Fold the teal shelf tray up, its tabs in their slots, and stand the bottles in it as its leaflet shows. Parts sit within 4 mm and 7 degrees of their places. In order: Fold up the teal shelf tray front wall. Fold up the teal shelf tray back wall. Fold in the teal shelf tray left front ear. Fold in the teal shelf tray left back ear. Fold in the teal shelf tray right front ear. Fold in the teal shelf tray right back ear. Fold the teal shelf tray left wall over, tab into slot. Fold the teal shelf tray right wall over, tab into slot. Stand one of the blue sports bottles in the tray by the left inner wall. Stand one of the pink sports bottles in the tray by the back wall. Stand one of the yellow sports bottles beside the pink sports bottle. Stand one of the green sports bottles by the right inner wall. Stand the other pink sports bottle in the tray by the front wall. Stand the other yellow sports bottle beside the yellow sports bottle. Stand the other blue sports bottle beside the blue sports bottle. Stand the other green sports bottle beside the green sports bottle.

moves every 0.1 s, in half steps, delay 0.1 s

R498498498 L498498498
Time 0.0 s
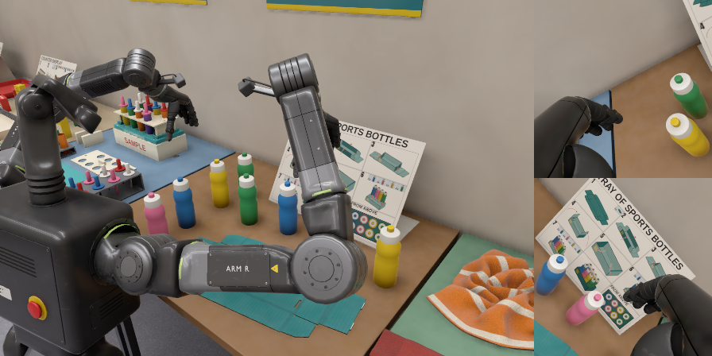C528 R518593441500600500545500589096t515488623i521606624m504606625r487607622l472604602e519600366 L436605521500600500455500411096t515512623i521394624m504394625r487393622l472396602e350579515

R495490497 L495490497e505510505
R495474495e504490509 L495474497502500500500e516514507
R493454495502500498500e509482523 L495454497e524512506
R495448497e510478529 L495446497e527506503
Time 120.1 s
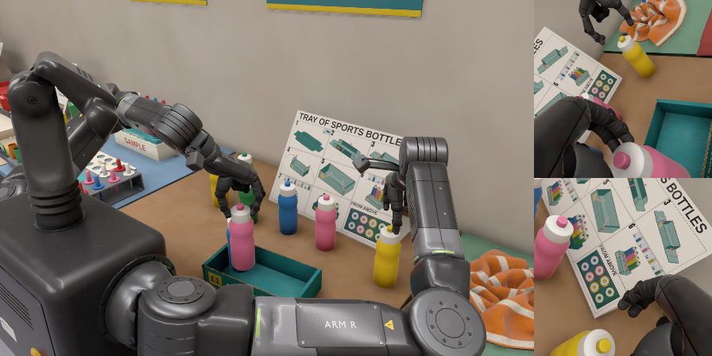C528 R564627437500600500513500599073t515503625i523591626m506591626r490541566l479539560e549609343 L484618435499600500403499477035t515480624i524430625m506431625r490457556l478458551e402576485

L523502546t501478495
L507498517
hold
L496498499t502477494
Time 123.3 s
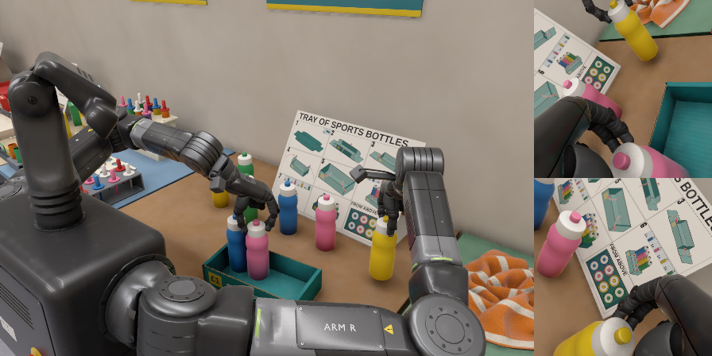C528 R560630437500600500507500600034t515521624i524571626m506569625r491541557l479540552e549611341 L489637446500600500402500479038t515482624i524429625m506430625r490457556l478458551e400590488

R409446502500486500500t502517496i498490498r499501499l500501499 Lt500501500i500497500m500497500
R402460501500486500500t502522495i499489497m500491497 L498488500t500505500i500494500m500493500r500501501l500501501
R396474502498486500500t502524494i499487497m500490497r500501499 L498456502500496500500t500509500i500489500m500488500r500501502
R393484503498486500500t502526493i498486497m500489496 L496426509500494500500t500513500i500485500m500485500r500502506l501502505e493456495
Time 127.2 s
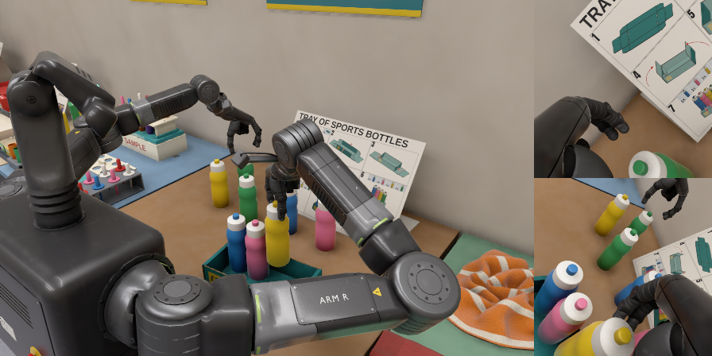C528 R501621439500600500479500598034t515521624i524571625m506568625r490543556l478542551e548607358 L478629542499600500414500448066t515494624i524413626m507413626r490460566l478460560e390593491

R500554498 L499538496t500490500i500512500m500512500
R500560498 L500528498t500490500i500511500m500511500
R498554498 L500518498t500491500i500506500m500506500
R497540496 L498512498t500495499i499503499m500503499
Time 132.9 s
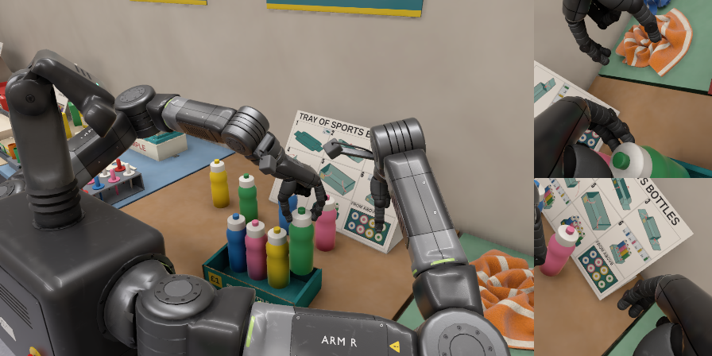C528 R552614420500600500530500595073t515503624i524591626m506591625r490540566l479539559e549603329 L514620430500600500402500479035t515480624i525430626m506430625r490457556l478458551e425574473

L493530504
L496546501
L498558500e509526502
L498558498t502478495m500510497e507524503
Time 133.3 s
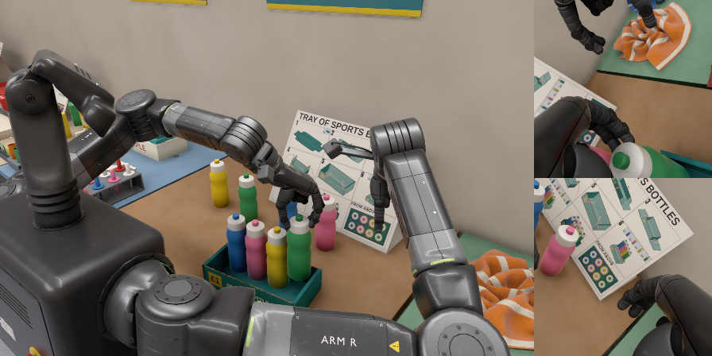C528 R551614420500600500530500595073t515503624i524591626m506591625r490540566l479539559e549603329 L513625431500600500402500479035t515480624i525430626m506430625r490457556l478458551e425578475

L498546500
L496528501
L496516499
hold
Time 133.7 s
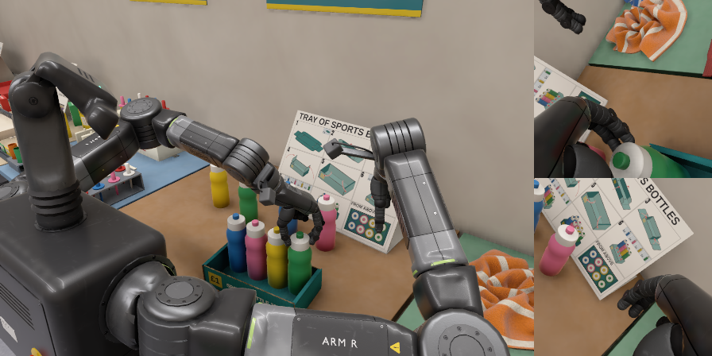C528 R552614420500600500530500595073t515503624i524591626m506591625r490540566l479539559e549604329 L513636431500600499402500479035t515480624i525431626m507430626r490457556l478458551e426583475

L498500498
hold
hold
hold
R487504529500492500500 Lt501489498i499506498m500505498
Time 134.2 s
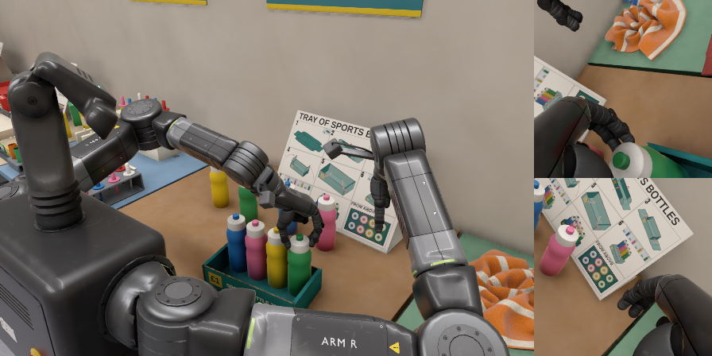C528 R552614420500600500530500595073t515503624i524591626m506591625r490540566l479539560e549604329 L513637431500600500402500479035t515480624i525431626m507430626r490457556l478458551e426583475

R475512562500484500500e506504550 L496498501t500499500i500501500m500501500
R468520586500478500500 Lt500501500i500499500m500499500
R467520592500476500500 L496496503t500501500i500498500m500498500
R464522595502474500500 L498496500t500501500i500498500m500498500
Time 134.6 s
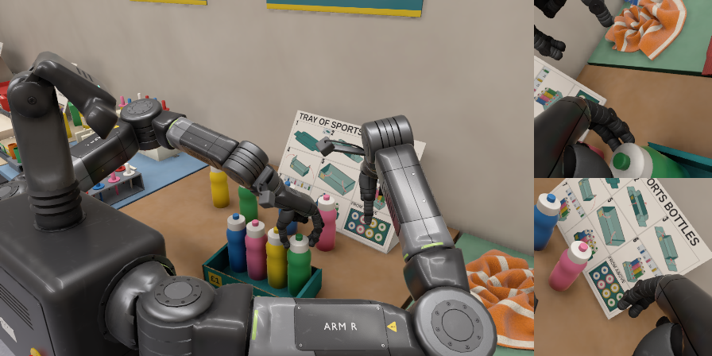C528 R547617433500600500519501598073t515503624i524591626m506591625r490540566l479539560e550604339 L513637431500600500402500479038t515483625i525429626m507429626r490457556l478458551e426583475

R463522593502474500500 L498486498t500502500i500497500m500497500
R464524595502474500500 L496452501500498500500t500507500i500491500m500491500r500501502l501502502
R466522594502474500500 L492422510500496500500t500511500i499486500m500487500r500502506l500501503
R464522595502474500500 L475426540500496500500t500513500i499484500m500485500r500500505l501502505
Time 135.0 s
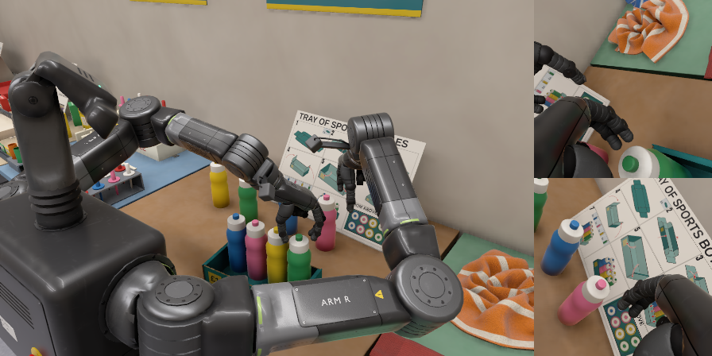C528 R541622451500600500502500600073t515503624i524591626m506591625r490540566l479539560e548607357 L513634431500600499402500478046t515485625i525425626m507425626r490458557l478458552e425581475

R465520591502474500500 L457452572500496500500t500508500r500501503l500501504e437482533
R469518580502478498500 L444480597500496500500r500500502e421496544
R477512560502484498500 L441494603500496500500i500499500r500500502l500500502
R487506529500492500500 L441504603500496500500r500500502
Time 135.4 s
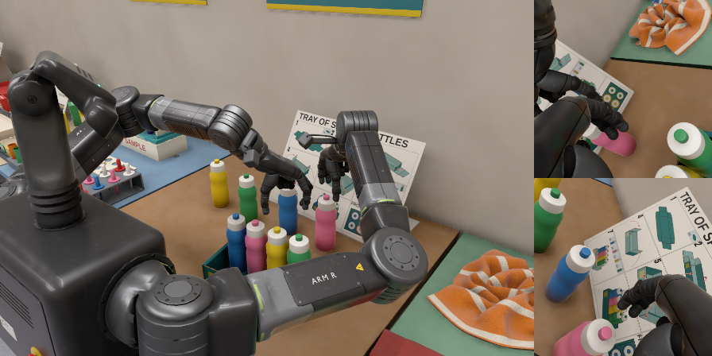C528 R533627471500600500483500598073t515503624i524591626m506591625r490540566l479539560e542608374 L504623447500600500403500475073t515497625i524409626m507410626r490459563l478460557e414577481

R495500507 L444502599500496500500r500500502l501500502
L444504599e420518526
L443504603500496500500r500500502e420514520
L443502603r500501501l500501501
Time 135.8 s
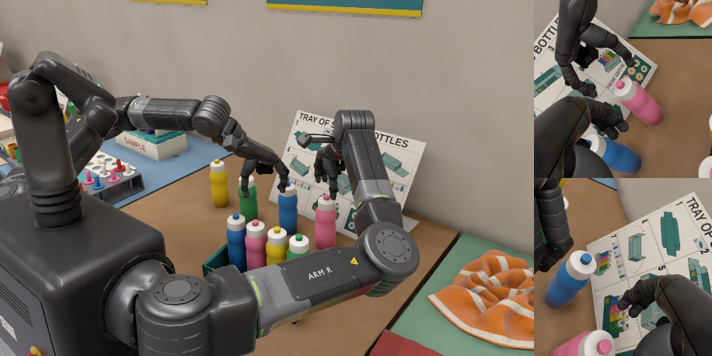C528 R532627473500600500480500598073t515503624i524591626m506591625r490540566l479539560e540608378 L492624468500600499404500473073t515497625i524409626m507410626r490459565l479460559e396581488

L441504603500496500500r500501501
L443504603500496502500
L443504603502496502500
L443502603502496500500
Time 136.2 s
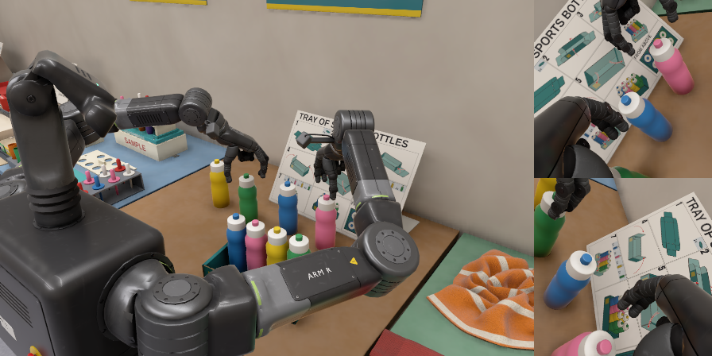C528 R532627473500600500480500598073t515503624i524591626m506591625r490540566l479539560e540608378 L480625490500600499405500470073t515497625i524409626m507410626r490460566l478461560e380585490

L442502601500496500500e453512499
L442502601500496500500e459512498
L444502601502496500500e469508498
L446504598502496500500
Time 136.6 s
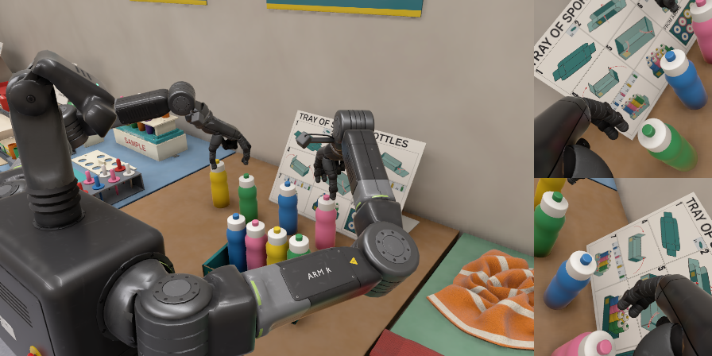C528 R532627473500600500480500598073t515503624i524591626m506591625r490540566l479539560e540608378 L468626512500600500405500467073t515497625i524409626m507410626r490460566l478461560e369589490

R500496498 L449500594500496500500
L457502574
L471500551
L486498523502498500500
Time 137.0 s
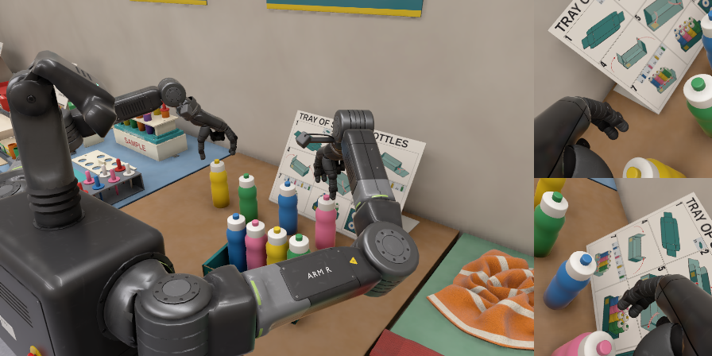C528 R532627473500600500480500598073t515503624i524591626m506591625r490540566l479539560e540608378 L458627529500600499406500466073t515497625i524409626m507410626r490460566l478461560e365591490

hold
L500498498
hold
hold
hold
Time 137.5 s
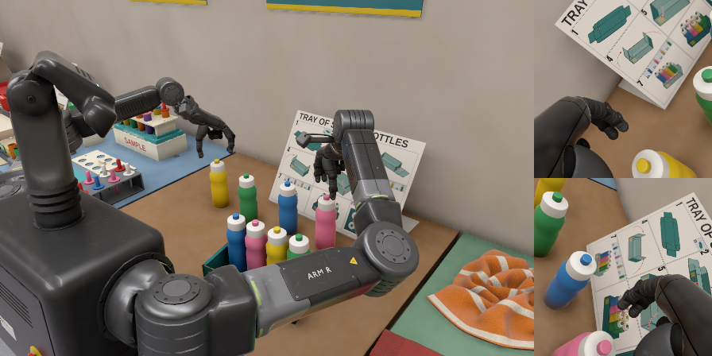C528 R532627473500600500480500598073t515503624i524591626m506591625r490540566l479539560e540608378 L456627532500600500406500465073t515497625i524409626m507410626r490460566l478461560e365592490

R501498496 L501498496
R503498495 L503498493
hold
L501496496
hold
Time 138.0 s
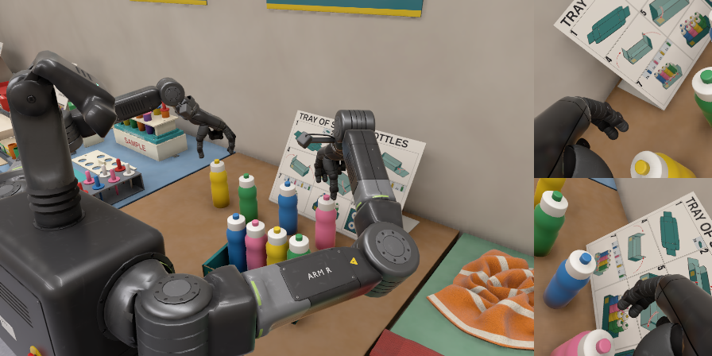C528 R533627473500600500480500598073t515503624i524591626m506591625r490540566l479539560e541608378 L457627531500600500406500465073t515497625i524409626m507410626r490460566l478461560e365592490

hold
R499508496t500505500i500496500m500495500
R499518496t500511500i500490500m500489500
R499532496t500512500i500489500m500488500
R499538496t500511500i500489500m500488500
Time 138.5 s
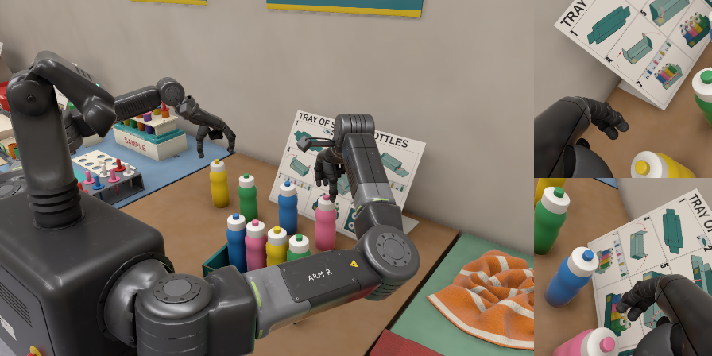C528 R532630473500600500480500598058t515510624i524584626m506583625r490540566l479539560e541609377 L457627531500600500406500465073t515497625i524409626m507410626r490460566l478461560e365592490

R499538496t500510500i500488500m500488500
R500530498t500509500i500489500m500493500
R500520498t500504500i500494500m500495500
R500512498t501506499i499497499m500497499
